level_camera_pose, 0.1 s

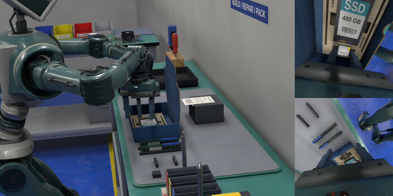R -60 565 1552, -1 100 0, -96 -1 27, 73. L -43 646 1788, -1 100 1, -99 -1 -10, 37. Base. Camera 684, -2 31 95, 100 6 0
R485641638499600500404499527073 L489662697499600501401499490037 B500500500

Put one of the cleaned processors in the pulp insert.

L490662697499600501401499490052
